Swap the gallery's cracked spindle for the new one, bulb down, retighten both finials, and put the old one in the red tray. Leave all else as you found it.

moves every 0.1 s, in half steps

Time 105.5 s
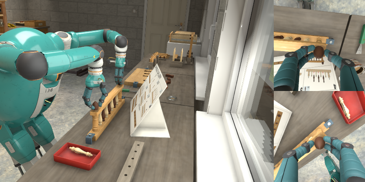C521 R458611493500600500421500438024t500477646i512518647m488519647e419552428 L479612584500600500519500598023t500521646i512480647m488481647e451555654

Rt500511497i500495498m500495499 Lt500489496i500507497m500506497
R500500502500508500500t500517494i500491496m500491496 L500500500500508500500t500484494i500511496m500509496
R500500500500550500500t500517494i500488496m500489496 L500500500500550500500t500488496i500508497m500508497
R500498498500594500500t500516494i500487496m500488496e498490500 L500500498500594500500i500509497e500496500
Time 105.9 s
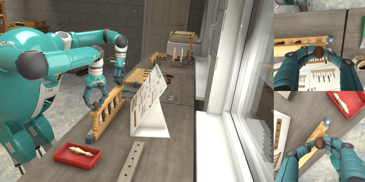C521 R458611493500600500408500461020t500481645i512518646m488519646e419552429 L479613584500600500543500590021t500519645i512481646m488482646e451555654

R500498498500614500500 L500500498500614500500
R500500498500618500500 L500498498500618500500t500488495i500509497
R498500498500618500500t500514495i500490496m500490496e500492502 L500500498500618500500t500486495i500510497m500509497
R498500500500618500500t500511496i500491497m500492497 L500500498500620500500t500484494i500512496m500510497
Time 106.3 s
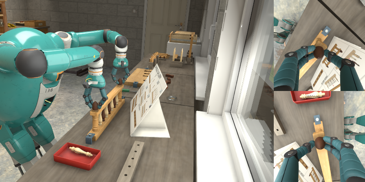C521 R458611492500600500407500536020t500481645i512518647m488519646e419550428 L479613584500600500594500535020t500519645i512482646m488482646e451555654

R498500500500618500500 L500500498500620500500m500511497
R498500500500618500500e500492502 L498500498500618500500
R498500500500618500500 L498500498500618500500
R498500500500620500500 L498500498502620500500e502498498
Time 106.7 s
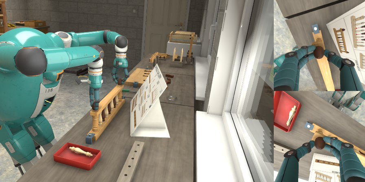C521 R457611492500600500469500595020t500480645i512518646m488519646e418549428 L479613584500600500586500449020t500519645i512482646m488482646e451556654

R498500500500620500500 L498500498502620500500
R498500500500618500500e498490500 L496500498500618500500
R498500500500618500500 L496500500500618502500
R500500500500618500500 L496500500502618500500
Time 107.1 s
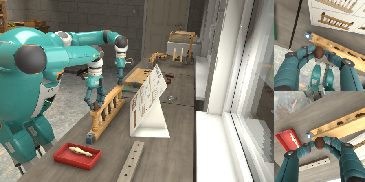C521 R457611492500600500555500584020t500480645i512518646m488519646e418548429 L479613584500600500514500401020t500519645i512482646m488482646e451557654

R500500500500618500500e498492498 L496500500502618500500
R500500500500620498500 L496500502500618502500
R500500500500620498500t500513495i500490497m500491497 L498500502500618502500e498498502
R500500500500618500500t500511496i500492497m500492497 L498500502500620500500
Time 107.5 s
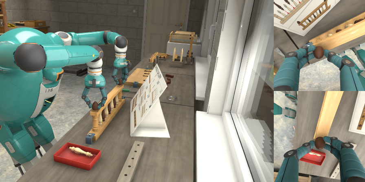C521 R457611493500600500600500498020t500480645i512518647m488519646e418546429 L479613584500600500424500435020t500519645i512482646m488482646e451557654

R500500500500618500500t500513495i500490497m500491497e500492502 L498500502500620500500
R500500500500618500500t500515495i500489496m500489497 L498500502502618500500
R500500500500618500500t500516494i500488496m500488496e500488504 L498500502502618500500
R500500500500620500500 L500502502500618500500
